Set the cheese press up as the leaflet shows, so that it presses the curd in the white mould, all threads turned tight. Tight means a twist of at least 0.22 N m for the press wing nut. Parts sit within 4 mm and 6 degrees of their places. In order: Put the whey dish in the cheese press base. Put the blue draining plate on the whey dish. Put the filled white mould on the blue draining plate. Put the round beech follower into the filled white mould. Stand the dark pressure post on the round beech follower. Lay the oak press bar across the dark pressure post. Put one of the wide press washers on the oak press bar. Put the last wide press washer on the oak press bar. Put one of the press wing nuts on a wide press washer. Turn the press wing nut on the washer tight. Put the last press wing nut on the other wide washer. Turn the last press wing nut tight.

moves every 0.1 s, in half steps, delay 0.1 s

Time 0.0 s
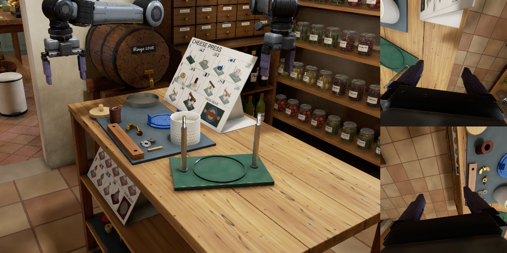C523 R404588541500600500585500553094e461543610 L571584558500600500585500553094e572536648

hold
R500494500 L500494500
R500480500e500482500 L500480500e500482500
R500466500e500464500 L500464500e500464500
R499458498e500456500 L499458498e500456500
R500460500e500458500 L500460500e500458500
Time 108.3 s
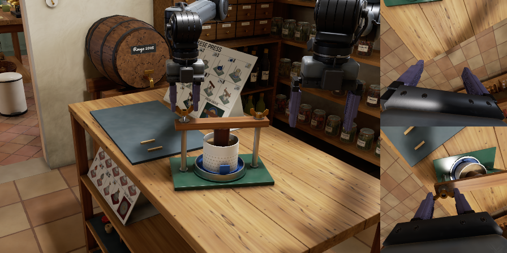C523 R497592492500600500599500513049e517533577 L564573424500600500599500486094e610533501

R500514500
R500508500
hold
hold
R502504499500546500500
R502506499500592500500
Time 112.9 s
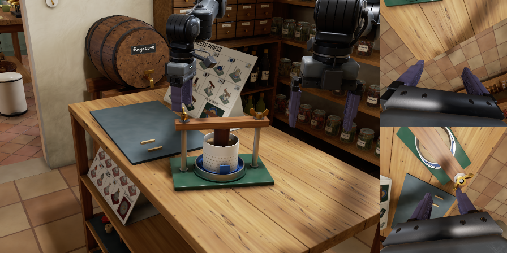C523 R496595506500600500462500408058e518532592 L564573424500600500599501486094e610533501

R551500477
R543500465
R526500456
R505498456
R484498463
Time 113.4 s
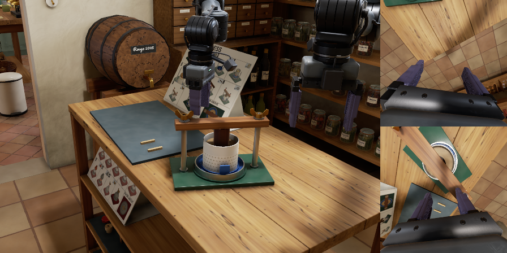C523 R507595500500600501462501408057e516533587 L564573424500600500599500486094e610533501

R466500473
R451500491
R446500507
R449500525
R459500535
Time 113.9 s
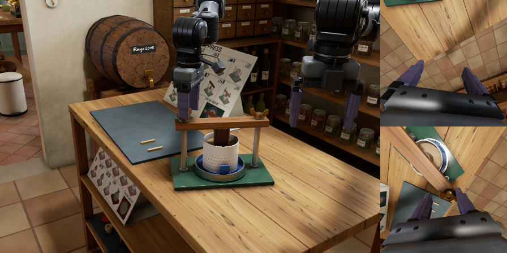C523 R498595495500600500462501407058e517533581 L564573424500600500599500486094e610533501

R476500525
R492502509
hold
hold
R502500518
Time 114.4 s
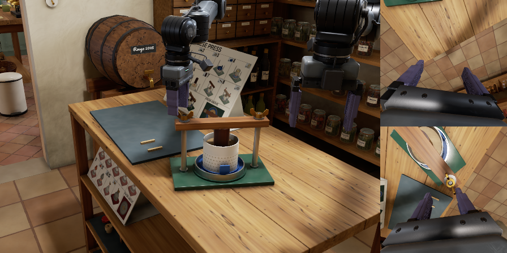C523 R492595499500600500462501407058e517533585 L564573424500600500599500486094e610533501

R507500534
R521500537
R538502526
R551502509
R554502493
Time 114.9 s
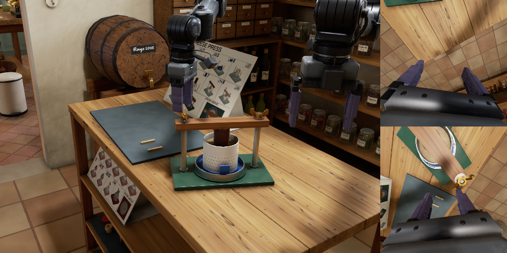C523 R496595506500600500462500408058e518532592 L564573424500600500599500486094e610533501

R549500476
R541500464
R521500455
R500500456
R478498465
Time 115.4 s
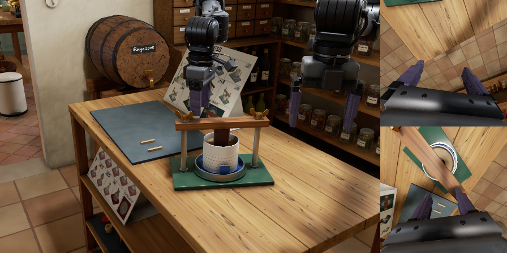C523 R508595499500600501462501408057e516533587 L564573424500600500599500486094e610533501

R463498476
R449500493
R444500510
R450500529
R461500540
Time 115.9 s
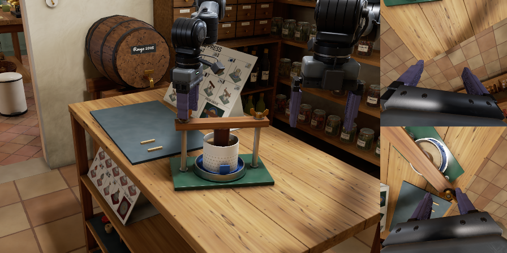C523 R497595495500600500462501407058e517533581 L564573424500600500599500486094e610533501

R483502544
R503502541
R524502534
R541502522
R554502505
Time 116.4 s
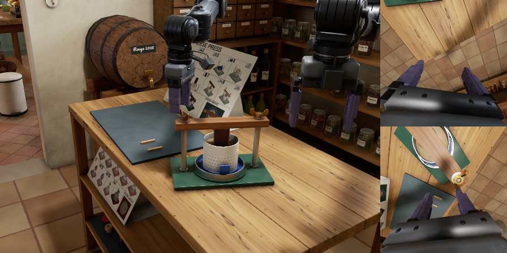C523 R494595505500600500462500408058e519532591 L564573424500600500599501486094e610533501

R555500488
R548500472
R536500461
R515500457
R497500459
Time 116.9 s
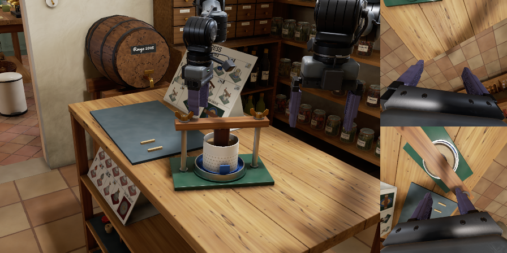C523 R507596501500600501462501408057e517533588 L564573424500600500599500486094e610533501

R477500468
R462500474
R469500475
R483502474
R480504490
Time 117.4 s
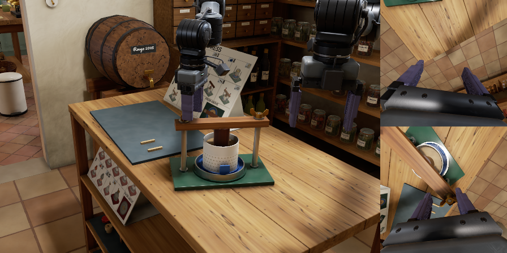C523 R502596492500600501462501408058e517533579 L564573424500600500599500486094e610533501

R471504509
R477502514
hold
hold
hold
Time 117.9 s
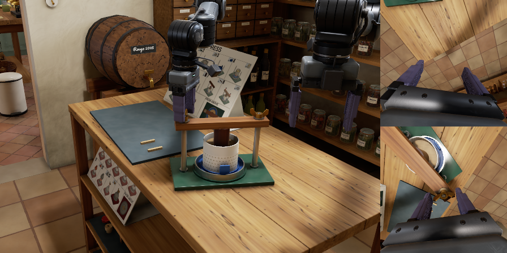C523 R497596492500600501462501408058e517533578 L564573424500600500599500486094e610533501

R498500501500492500500
R498498501498486501482
R500498500498490501500
R502500499500496500500
hold
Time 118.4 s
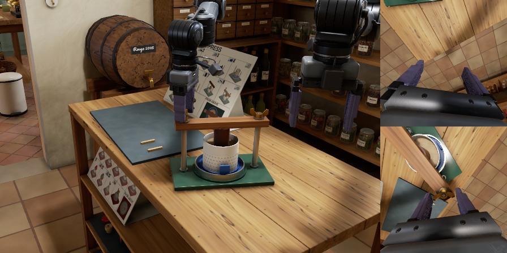C523 R497596492500600500468500405058e517533579 L564573424500600500599500486094e610533501

hold
hold
hold
hold
R500498500500508500500
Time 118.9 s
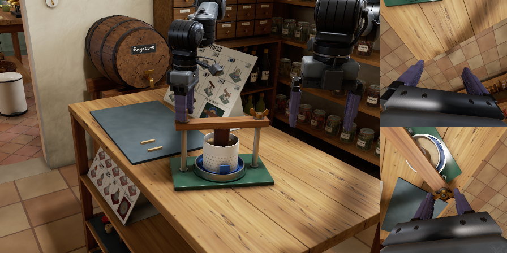C523 R497596492500600500469500405049e517533579 L564573424500600500599500486094e610533501

R500500500500544500500
R500500500500580500500
R500500500500596500500
R500500500500600500500
R500500500500600500500
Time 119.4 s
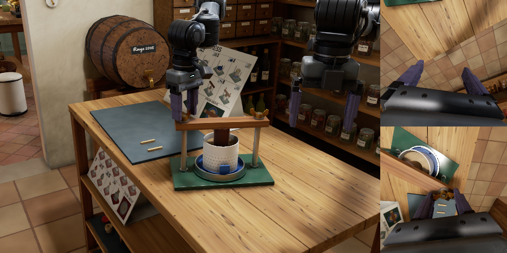C523 R497596492500600500426500433049e517533577 L564573424500600500599500486094e610533501

R500500500500600500500
R500500500500600500500
R500500500500594500500
R500500500500558500500
hold
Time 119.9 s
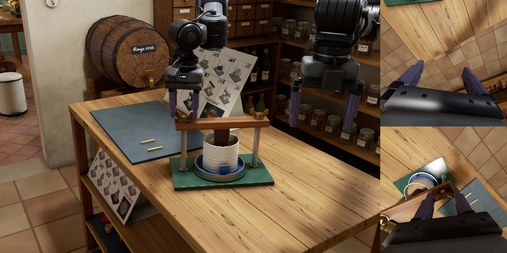C523 R497596492500600500402500521049e518532570 L564573424500600500599500486094e610533501

R501500502500506500500
hold
R500500500500504500510
R500500500500502500509
hold
hold
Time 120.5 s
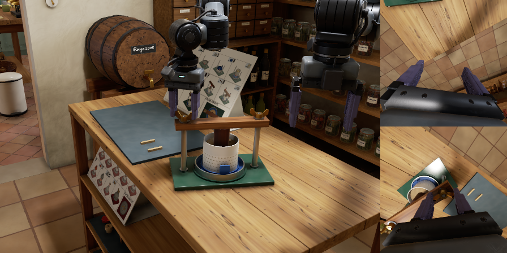C523 R497596492500600500404500529049e519532569 L564573424500600500599500486094e610533501

hold
hold
R500494500
R494466496500496500500
R487438492500488500500
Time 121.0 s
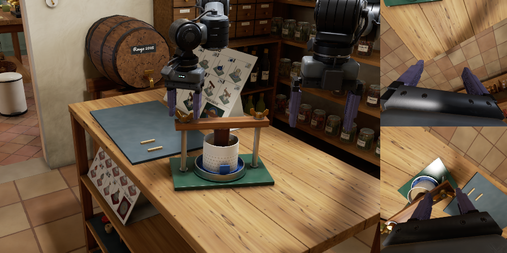C523 R497596492500600500404500529058e518532569 L564573424500600500599500486094e610533501

R475438487500478500500
R469448483502470499500
R468458479501466497500e468492492
R465464478499466498500
R468468481500468500500
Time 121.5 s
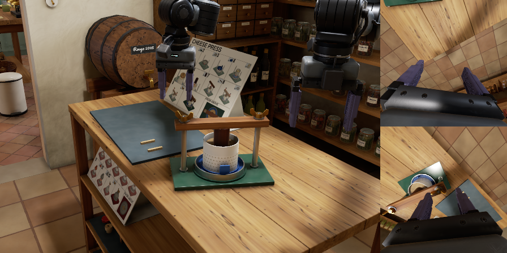C523 R490581488500600500400500507058e500530568 L564573424500600500599500486094e610533501

R468468481500470500500
R479480488500482500500
hold
hold
R500502500500500500500
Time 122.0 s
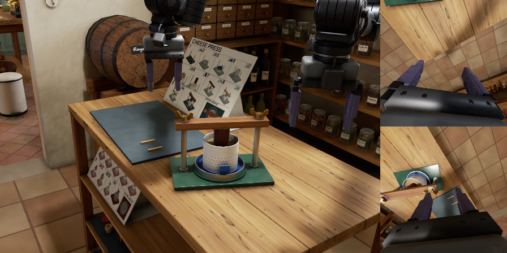C523 R484575484500600500401500486058e497529566 L564573424500600500599500486094e610533501

R500500500
hold
hold
hold
hold
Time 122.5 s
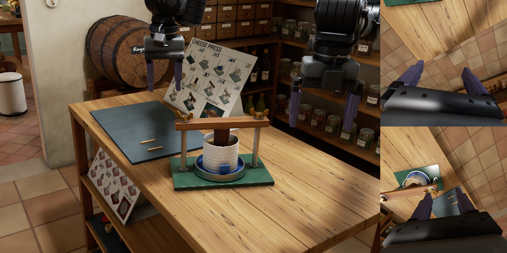C523 R484575484500600500401500486058e497529566 L564573424500600500599500486094e610533501

hold
hold
hold
hold
hold
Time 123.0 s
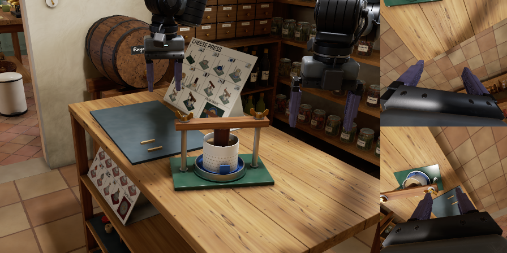C523 R484575484500600500401500486058e497529566 L564573424500600500599500486094e610533501

done
